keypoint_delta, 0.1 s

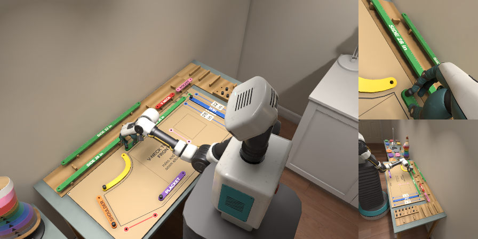R -243 1205 916, -4 100 1, -99 -4 17, 20, tips 15 30 124, 24 64 125, 6 64 125, -10 40 66, -21 39 59. Base. Camera 1248, 0 75 66, 100 0 0

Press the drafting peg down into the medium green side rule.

R501505500498501501507502499t500500500i500500500m500500500r500500500l500500499 B500500500
